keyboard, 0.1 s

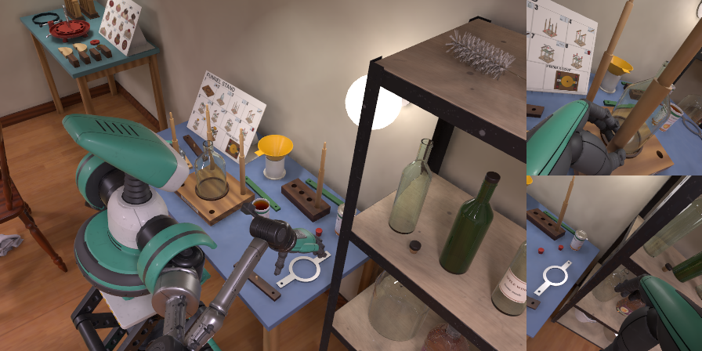R 89 922 726, 0 100 0, 79 0 61, 96, tips 15 -12 123, 21 106 124, 4 106 125, -13 107 122, -28 104 102. L -340 1175 1413, 53 48 -70, -79 -1 -61, 16, tips 15 -32 123, 24 -63 125, 6 -63 125, -11 -43 56, -22 -42 51. Base. Camera 2045, 0 66 75, 100 -1 0

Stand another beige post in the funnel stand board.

L> a1 f1 w1 x15
